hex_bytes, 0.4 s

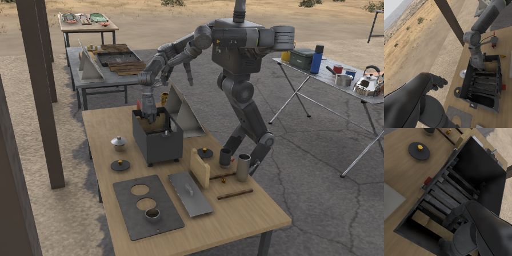R -190 749 1557, -15 92 35, 33 38 -87, 23, tips 15 24 124, 22 62 125, 6 63 124, -10 43 56, -22 42 51. L -37 439 1291, 0 100 0, 92 0 -39, 96, tips 15 12 123, 21 -106 124, 4 -106 125, -13 -107 122, -28 -104 102. Base. Camera 883, 2 45 89, 100 -4 0

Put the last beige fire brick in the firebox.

7F67825F4800800800C3F7FE82780080C81980080080C8008037EF82C7FC7E6825800800800800800800000800800800800800800800800800800800800800800800800800800
